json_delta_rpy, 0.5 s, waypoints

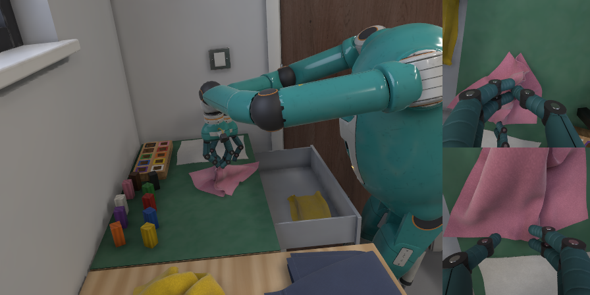R 538 -106 843, 6 1 -100, 98 20 6, 40, tips 0 -31 146, 12 26 147, -12 26 147. L 533 46 898, 1 0 -100, 89 46 1, 0, tips 0 2 144, 12 -10 144, -12 -10 146. Base. Camera 307 1049 1415, 19 -89 -41, -98 -16 -10

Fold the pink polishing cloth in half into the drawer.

{"right": {"position": {"x": 4.6, "y": 0.1, "z": 0.9}, "rotation": {"roll": -0.2, "pitch": 1.2, "yaw": 0.4}, "grip": 0.18, "thumb": {"thumb_x": 0.0, "thumb_y": 8.9, "thumb_z": -2.0}, "index": {"index_x": 0.0, "index_y": -6.2, "index_z": -1.8}, "middle": {"middle_x": 0.0, "middle_y": -6.6, "middle_z": -1.8}}, "left": {"position": {"x": 0.0, "y": -0.1, "z": 0.0}, "thumb": {"thumb_x": 0.0, "thumb_y": -13.7, "thumb_z": -7.3}, "index": {"index_x": 0.0, "index_y": 6.9, "index_z": -2.3}, "middle": {"middle_x": 0.0, "middle_y": 12.1, "middle_z": -5.0}}}
